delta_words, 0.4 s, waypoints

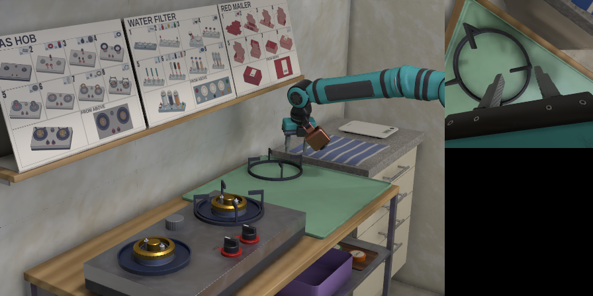R 264 743 2229, -4 97 24, 99 0 16, 55. Camera 831, 0 31 95, 100 0 0

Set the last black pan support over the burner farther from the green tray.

R right 3 down 1 away 9 tipaway 0
